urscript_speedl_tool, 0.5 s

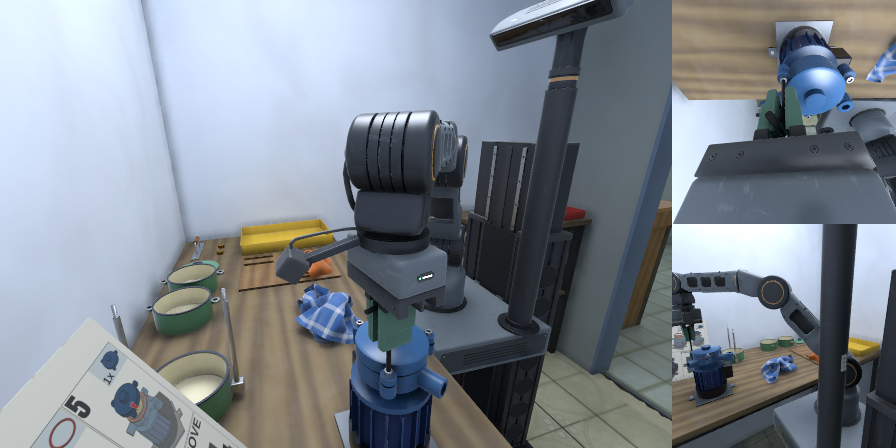R 53 209 276, 1 100 0, -44 0 90, 8. Base. Camera 445, -1 30 95, 100 2 0

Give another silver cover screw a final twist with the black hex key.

speedl(in_tool([-0.006, 0.027, -0.031, -0.01, 0.00, -0.74]), a=5)
rq_move(246)
set_base([0.000, 0.000, 0.000])
